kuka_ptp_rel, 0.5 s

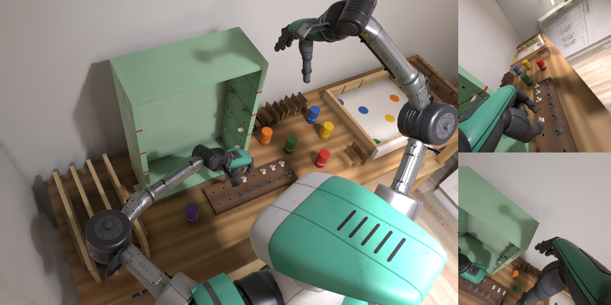R joints 157 37 -91 77 -77 103 -139, 467 -169 558, 0 0 -100, 100 0 0, 96, tips 15 -12 123, 21 106 124, 4 106 125, -13 107 122, -28 104 102. L joints 104 31 -99 103 107 -39 -13, 449 -89 121, -9 -16 -98, -20 97 -14, 9, tips 15 -30 124, 15 -65 126, 7 -44 74, -10 -41 66, -21 -39 60. Torso joints 193. Base. Camera -32 327 1126, 47 -34 -81, -46 -88 10

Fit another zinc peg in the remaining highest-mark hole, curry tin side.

R: PTP_REL {A1 -0.12, A2 0.10, A3 -0.04, A4 0.23, A5 -0.01, A6 -0.11, A7 0.10}
L: PTP_REL {A1 -1.56, A2 -3.08, A3 -3.77, A4 -0.66, A5 -4.37, A6 -0.39, A7 -6.18}
L: GRIP(9.5)
SET_torso({t1 0.9})
